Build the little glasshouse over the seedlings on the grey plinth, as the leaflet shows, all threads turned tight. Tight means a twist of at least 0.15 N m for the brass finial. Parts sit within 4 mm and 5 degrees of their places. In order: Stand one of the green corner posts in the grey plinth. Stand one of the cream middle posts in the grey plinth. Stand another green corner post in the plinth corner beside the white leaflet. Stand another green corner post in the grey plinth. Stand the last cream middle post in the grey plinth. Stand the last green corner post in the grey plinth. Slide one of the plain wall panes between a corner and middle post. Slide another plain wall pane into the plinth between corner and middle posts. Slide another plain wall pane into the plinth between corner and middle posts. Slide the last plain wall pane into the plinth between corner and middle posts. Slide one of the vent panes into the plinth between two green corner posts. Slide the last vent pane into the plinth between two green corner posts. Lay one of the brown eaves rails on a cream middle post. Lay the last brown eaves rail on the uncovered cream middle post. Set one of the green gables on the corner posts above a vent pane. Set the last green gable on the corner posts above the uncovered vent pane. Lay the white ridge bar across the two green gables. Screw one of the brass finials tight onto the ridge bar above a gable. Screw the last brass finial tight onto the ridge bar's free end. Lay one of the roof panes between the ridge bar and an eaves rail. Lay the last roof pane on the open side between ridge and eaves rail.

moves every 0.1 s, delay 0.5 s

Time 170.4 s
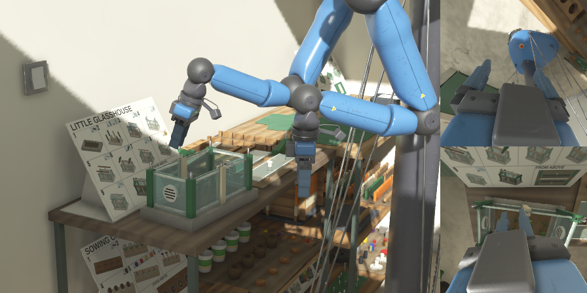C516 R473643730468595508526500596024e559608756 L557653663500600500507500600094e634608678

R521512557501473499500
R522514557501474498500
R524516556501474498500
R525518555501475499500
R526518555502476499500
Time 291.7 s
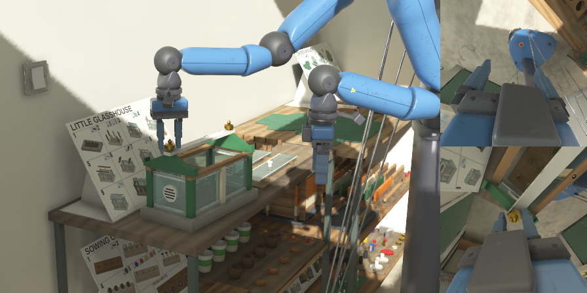C516 R470635695500600500594500533036e543573729 L564638645500600500507500600094e642593660

R500500500500448500500
R501500500500448500500
R501500500500449500500
R500500500500448500500
R500500501500448500500
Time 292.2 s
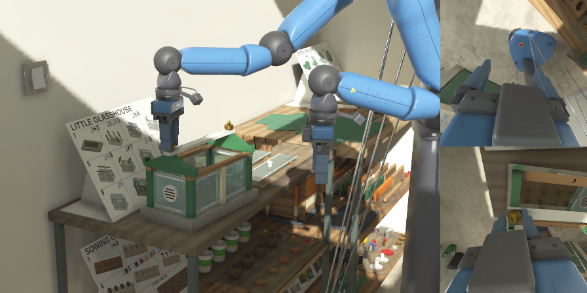C516 R470635695500600500523500597036e542573729 L564638645500600500507500600094e642593660

R500499500500448500500
R500500500500448500500
R500500500500448500500
R500500500500448500500
R500499500500448500500
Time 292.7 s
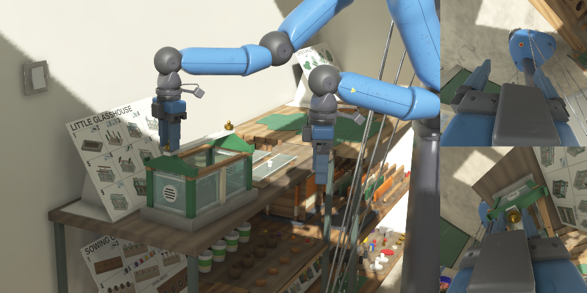C516 R470635695500600500431500573036e543573729 L564638645500600500507500600094e642593660

R500499500500449500500
R500500500500448500500
R500500500500448500500
R500500500500448500500
R500500500500448500500
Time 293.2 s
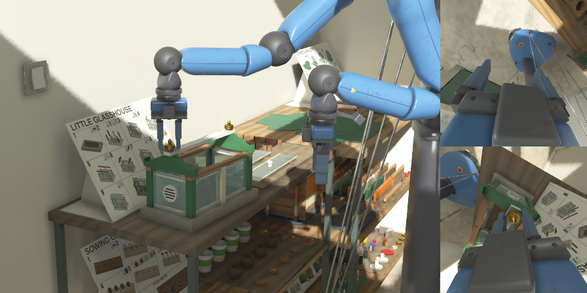C516 R470635695500600500402500482036e543573729 L564638645500600500507500600094e642593660

R501500500500452500500
R501499500500470500500
hold
R500500500500499500500
R500500500500500500465
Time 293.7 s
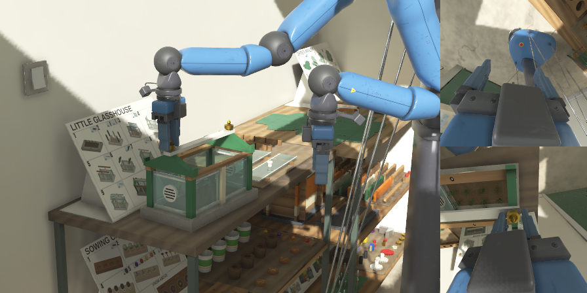C516 R470635695500600500461500408036e543573729 L564638645500600500507500600094e642593660

hold
hold
hold
hold
hold
hold
